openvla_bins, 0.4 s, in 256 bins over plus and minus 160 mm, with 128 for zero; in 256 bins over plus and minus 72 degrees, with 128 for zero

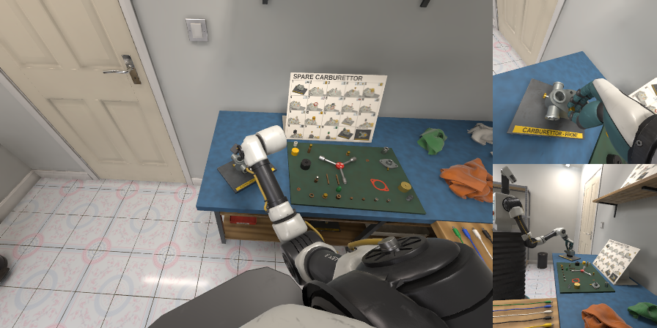R 17 -23 794, -4 61 79, -31 -76 58, 1, tips 14 38 124, 24 55 126, 5 53 124, -10 42 56, -22 41 51. Base. Head -26 49. Camera 694, 0 -65 -76

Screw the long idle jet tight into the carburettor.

127 128 128 127 178 186 0 128 128 128 128 128 128 128 128 128 128 129 127 128 129 127 128 128 128 128 128
